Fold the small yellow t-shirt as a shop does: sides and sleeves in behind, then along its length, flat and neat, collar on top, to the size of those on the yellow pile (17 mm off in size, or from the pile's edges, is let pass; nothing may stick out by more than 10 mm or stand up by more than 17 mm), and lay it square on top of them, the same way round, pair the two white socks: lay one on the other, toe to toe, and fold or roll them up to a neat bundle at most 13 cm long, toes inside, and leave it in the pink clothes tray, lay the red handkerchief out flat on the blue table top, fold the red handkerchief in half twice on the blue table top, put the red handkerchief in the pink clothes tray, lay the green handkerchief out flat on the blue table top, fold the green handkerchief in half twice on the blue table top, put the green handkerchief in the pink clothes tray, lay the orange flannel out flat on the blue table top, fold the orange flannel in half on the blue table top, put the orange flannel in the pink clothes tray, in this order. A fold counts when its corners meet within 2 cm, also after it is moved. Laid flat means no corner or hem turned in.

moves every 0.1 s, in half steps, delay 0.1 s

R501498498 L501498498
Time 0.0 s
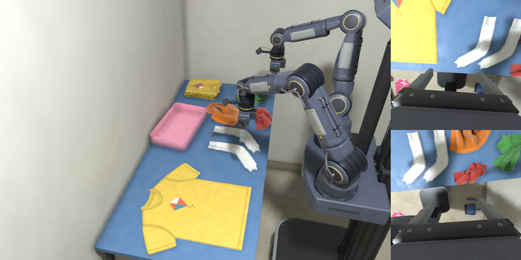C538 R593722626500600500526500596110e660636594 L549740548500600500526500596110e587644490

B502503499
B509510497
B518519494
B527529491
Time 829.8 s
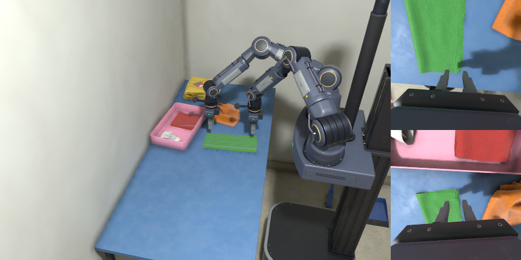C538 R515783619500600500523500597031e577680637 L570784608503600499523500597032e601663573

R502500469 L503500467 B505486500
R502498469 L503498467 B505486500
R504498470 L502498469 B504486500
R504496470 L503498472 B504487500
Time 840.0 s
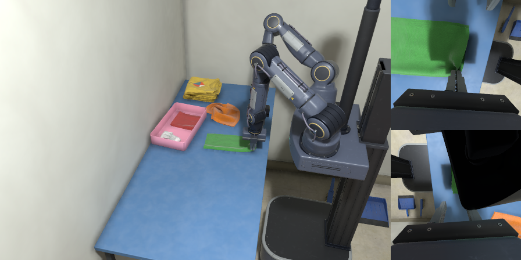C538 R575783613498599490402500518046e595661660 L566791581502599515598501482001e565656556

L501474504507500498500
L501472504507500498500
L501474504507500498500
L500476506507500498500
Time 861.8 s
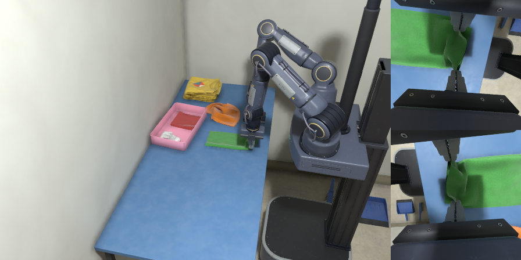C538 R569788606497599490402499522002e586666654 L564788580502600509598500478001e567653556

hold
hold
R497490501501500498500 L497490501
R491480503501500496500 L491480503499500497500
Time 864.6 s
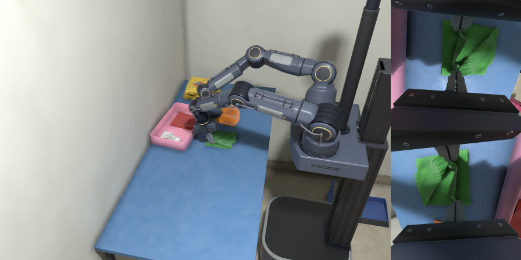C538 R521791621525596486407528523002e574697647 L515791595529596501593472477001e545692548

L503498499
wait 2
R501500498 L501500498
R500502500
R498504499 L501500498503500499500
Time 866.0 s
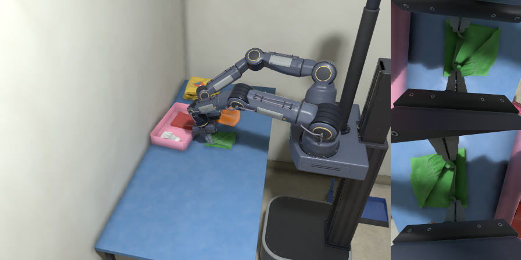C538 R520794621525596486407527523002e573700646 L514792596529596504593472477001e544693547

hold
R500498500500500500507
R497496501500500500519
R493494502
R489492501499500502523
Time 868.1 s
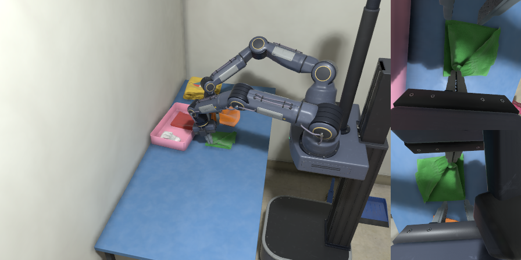C538 R519782623512599489404515524040e577687652 L514792596529596504593472477001e544693547

hold
hold
hold
R510496495501504503500 L503498499502500501500
R518492491501510503500 L503498499504498499500
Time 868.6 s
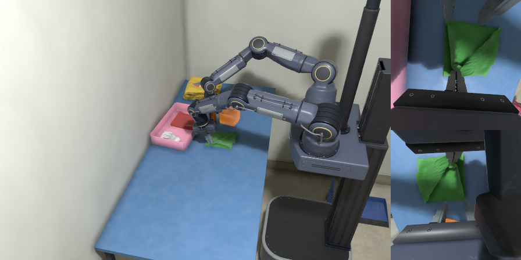C538 R520782622512599489404514525040e578686652 L514792596529596505593473477001e544693547

R530488487501514504500 L501498498504498499500
R538486481500518506500 L501498498504498499500
R542486476502522507500 L501498498507498498500
R545488473502526507497 L501498496507498498500
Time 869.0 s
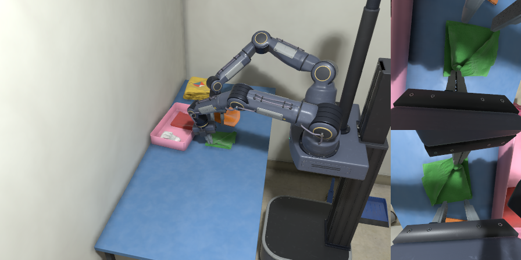C538 R527780619506599489408510537040e582678655 L514792596530595509593473477001e543692545

R544492470502524507500 L501500496507498498500
R542494470502524507500 L503498499507498498500
R540496469500524506500 L503498499507498498500
R541498467500524506500
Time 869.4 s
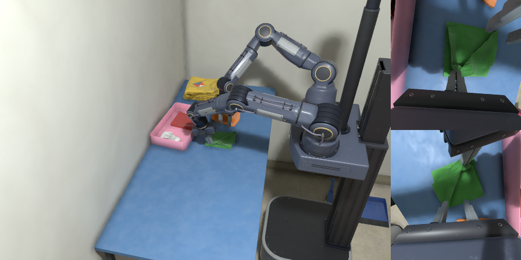C538 R536779613499599489416505554037e584669654 L514792595531594514593473477001e542692542

R539500465503524505500e498474476 L503498499504500499500
R536504463503524503500 L500498500504500499500
R532508460503522503500 L501498498504498499500
R527508463503520503500 L503498499503498499500
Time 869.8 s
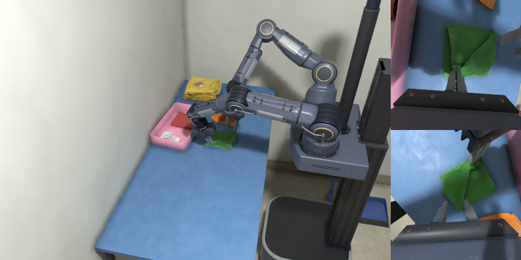C538 R543780605494599492426501567037e583663647 L514792595531593517593473477001e542692540

R523506470501516503500
R515504480502512501500 L503498499503500499500
R510502489
R506500496500502500500
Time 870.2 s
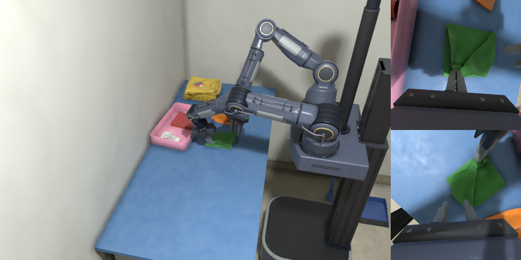C538 R546781600492600494432499574037e581661641 L514792595532593518593472477001e541692539

hold
hold
R497502495499500497500
R494506494496502494503
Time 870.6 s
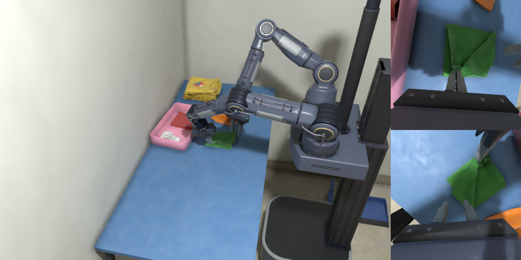C538 R546782600493600493432500574037e581661641 L514792595532593518593472477001e541692540

R490512492492504491500 L501500498502500501500
R489516490489506490506 L501498498503498499500
R489518488487506487500 L503498499504498499500
R493520489487506487503
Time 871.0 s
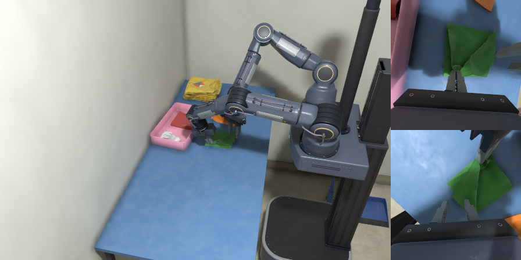C538 R543785598501599485436513576044e579669646 L514792595532592521593473477001e541692538

R496522492489506490500 L503498499503500499500
R499522496490504492500
R501522498494502494500
R500522500
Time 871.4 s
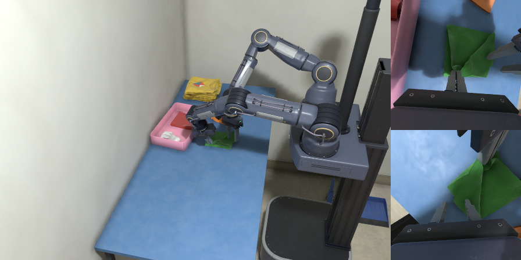C538 R543790597506598479439521577044e578677649 L514791595532592521593473477001e541692538

R501518498
R502512501500500500500
R502506501
hold
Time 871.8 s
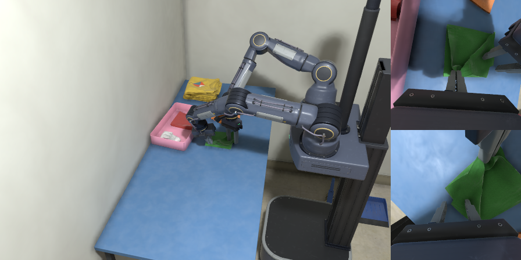C538 R543793597507597479439521577044e577680649 L514792595533592521593472477001e541692538

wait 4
R503500499
hold
hold
hold
R501500498
hold
hold
hold
R503500499
hold
hold
hold
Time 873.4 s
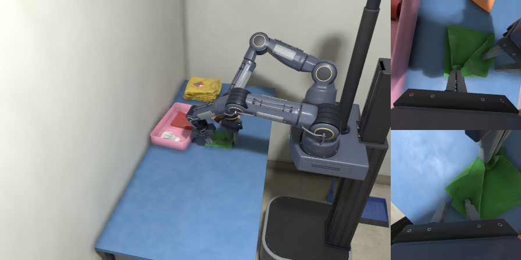C538 R543793597507597479439521577044e577680649 L514792595533592521593472477001e541692538

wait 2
R502502501501500503500
R502502501504500506500
R503502499506500506497
R503502499506500506500
R502502501506500506496
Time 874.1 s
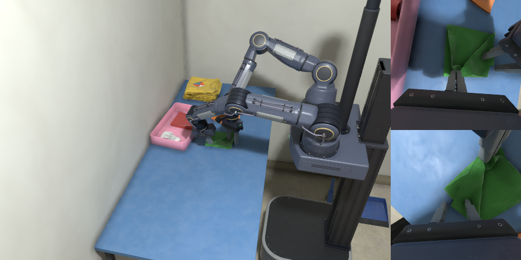C538 R543794597504598482439516577044e576677646 L514792595533592521593472477001e541692538

R502502501508500507500
R500500500509500505500
R500500500505500504500
R499500502501500503495
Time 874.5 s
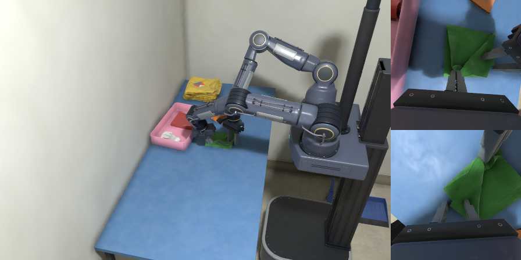C538 R543794597500599487438510578040e575674642 L514792595533592521593472477001e541692538

R499500502500500500500
R499498502499500497497
R499498502
R499498502496500499497
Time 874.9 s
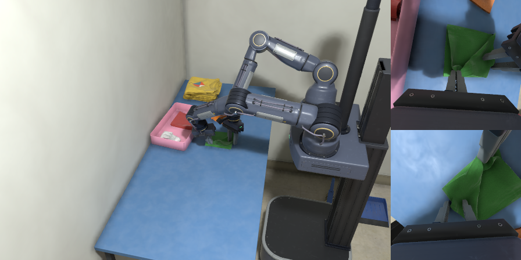C538 R542794598500599487438510578032e575675643 L514792595533592521593472477001e541692538

R499498502495500496500
R501498503493500496500
R502498501493500496500
R502498501495500496497
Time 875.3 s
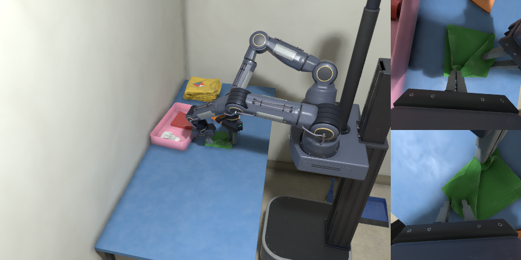C538 R542794599502599483438515577029e577678647 L514792595533592521593472477001e541692538

R500498500495500496500
R500498500495500496500
R499498502494500494500
R499498502493500496497
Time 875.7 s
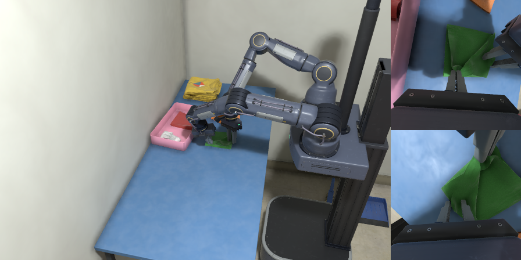C538 R542794599506598479439520577026e578681650 L514792595533592521593472477001e541692538

R499498502495500496500
R502500501495500496500
R502500501495500496500
R500498500497500497497
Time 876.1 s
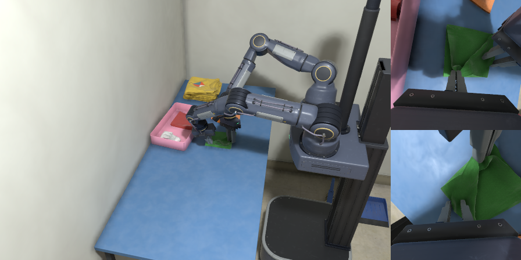C538 R541794599509596475440525576023e579683653 L514792595533592521593472477001e541692538

R500500500497500497500
hold
hold
hold
